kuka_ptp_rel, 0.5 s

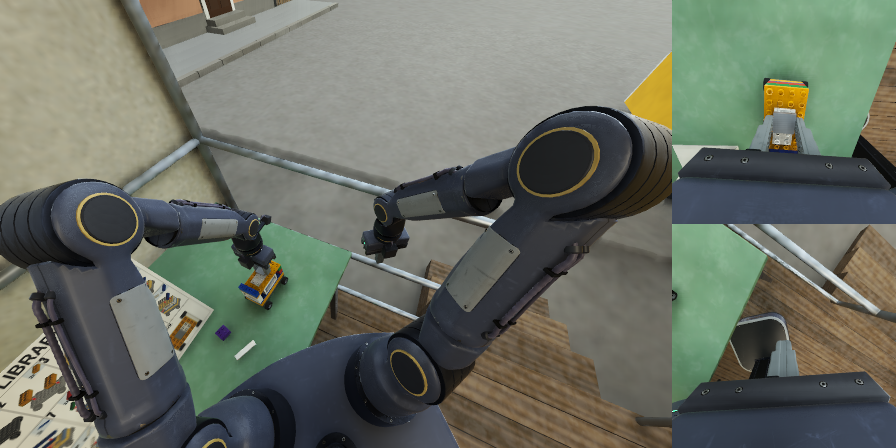R joints -10 12 -19 128 -25 40 18, 329 -263 201, 0 0 -100, -12 -99 0, 0. L joints -22 48 -6 101 -24 40 -8, 456 73 131, 0 1 -100, -71 -71 -1, 31. Torso joints 538. Base. Camera 44 -26 805, 58 -21 -79, -34 -94 0

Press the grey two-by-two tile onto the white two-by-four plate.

R: GRIP(0.2)
L: PTP_REL {A1 0.66, A2 0.72, A3 0.20, A4 -0.06, A5 0.14, A6 -0.78, A7 -0.32}
L: GRIP(0.3)
